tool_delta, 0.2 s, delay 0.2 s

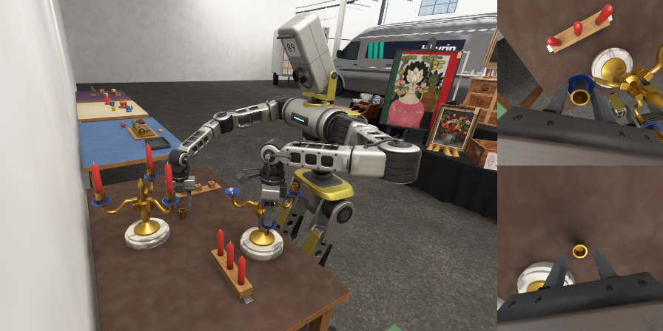R -257 589 965, 0 100 0, 99 0 14, 48. L 75 444 673, 0 100 3, 11 -3 99, 43. Base. Camera 1418, 1 38 92, 100 -4 0

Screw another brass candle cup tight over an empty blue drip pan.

R500500500 L500501501500500401500 B500500500
